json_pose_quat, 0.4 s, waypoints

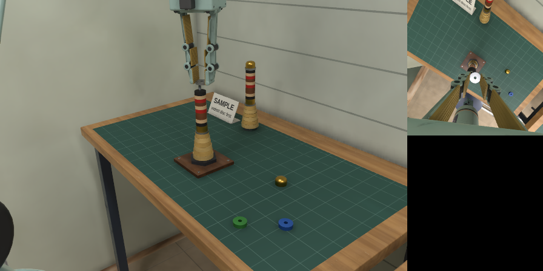R 297 -611 1075, -1 0 -100, -89 -45 1, 32. Camera -501 -74 1343, 75 -50 -42, -57 -82 -4
{"arm": {"position": [0.297, -0.611, 1.075], "rotation": [0.002, 0.851, -0.526, -0.004], "gripper": 0.032}}

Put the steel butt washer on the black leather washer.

{"arm": {"position": [0.314, -0.615, 1.073], "rotation": [0.000, 0.844, -0.537, -0.001], "gripper": 0.022}}
